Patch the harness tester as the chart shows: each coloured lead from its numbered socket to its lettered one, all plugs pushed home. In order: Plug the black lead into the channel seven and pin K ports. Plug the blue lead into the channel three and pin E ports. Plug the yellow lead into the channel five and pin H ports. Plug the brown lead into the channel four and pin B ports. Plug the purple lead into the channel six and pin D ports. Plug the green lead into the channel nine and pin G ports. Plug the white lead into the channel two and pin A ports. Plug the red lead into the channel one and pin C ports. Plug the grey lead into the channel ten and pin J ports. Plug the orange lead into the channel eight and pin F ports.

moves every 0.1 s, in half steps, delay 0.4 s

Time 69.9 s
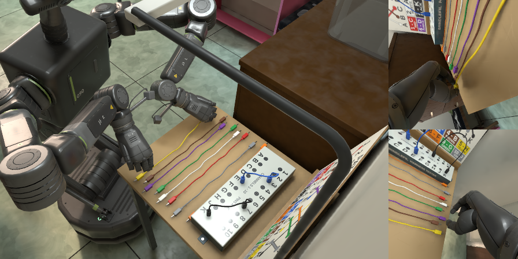C552 R465696373500600500557500418008t515531624i515563625m506543574r490540566l479539560e426626323 L515714439542573555425494565000t515464625i516442626m506456568r490460560l479460554e508644494

R497510510486494520500e535480536 L491488498465492521500
R497514510481494526500e544466551 L493488499465492521500
R496514512479494529500e548460562 L493488499465492521500t500490497m500500499r499498499l500499499
R496514512477494528500e548468565 L492490501466492519500
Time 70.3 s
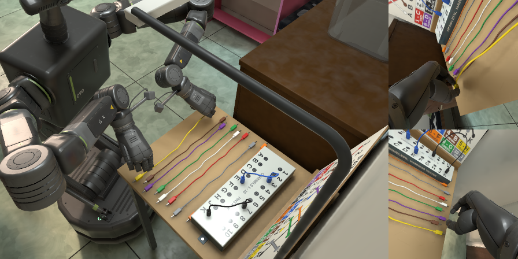C552 R465696373499600499557500418008t515531624i515563625m506543574r490540566l479539560e427626323 L514712438527589537421498562000t517464624i516442626m507456565r490459557l479459552e506645507

R496516512479492526500e546478563 L491488498466492519500
R494518511480492528500e543488561 L491490498465492521500
R494516511479494529500e543496558 L491488498465492521500
R494518511479494529500e544512557 L490492500465492521500
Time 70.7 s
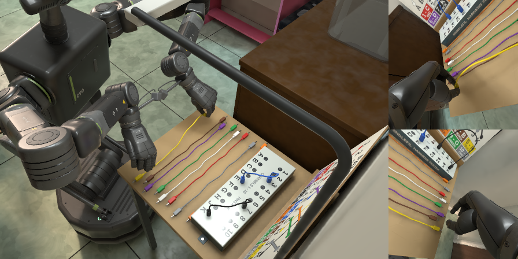C552 R464699375483598487561500420008t515531624i515563625m506543574r490540566l479539560e435621333 L512710436512598515418501557000t516464624i516442626m506455563r490458556l478459551e503647519

R494518511479492529500e541516554 L491492498466492519500
R492518509479492529500e540522556 L491490498465490521500
R494518511480494528500e538526552 L491490498465490521500
R494518511479494526500 L491490498466492519500
